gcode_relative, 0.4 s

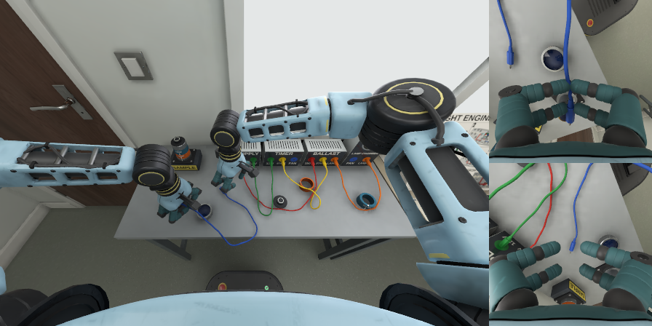R 417 40 125, -1 0 -100, -81 59 0, 23, tips 18 -19 109, 19 20 109, -19 20 109, -19 -20 109. L 334 187 104, 1 -1 -100, -84 53 -2, 0, tips 19 7 106, 19 -8 106, -19 -11 107, -19 11 106. Base. Head 0 52. Camera 128 3 592, 62 0 -79, 0 -100 0

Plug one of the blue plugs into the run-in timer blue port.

T1 G91 G1 X0.6 Y5.9 Z-0.1 A0.0 B0.0 C0.0 S23.2
T2 G91 G1 X-0.6 Y5.6 Z2.7 A0.0 B0.0 C0.0 S0.1
